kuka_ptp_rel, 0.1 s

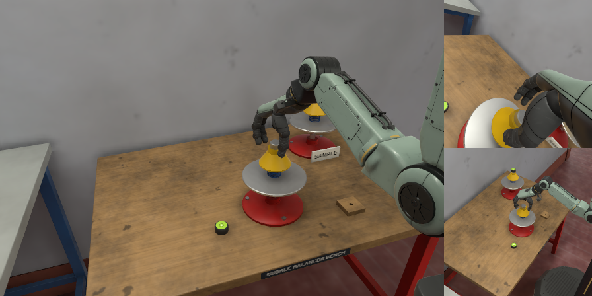R joints -8 -9 119 8 -73 -13, 491 103 227, 1 0 -100, 93 36 1, 66, tips 19 14 149, 31 99 150, 8 98 150, -13 50 74. Torso joints 830. Base. Camera -241 351 669, 85 -13 -51, -17 -98 -4

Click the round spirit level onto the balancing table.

PTP_REL {A1 -1.76, A2 0.05, A3 -1.35, A4 1.24, A5 0.69, A6 -2.20}
GRIP(70.5)
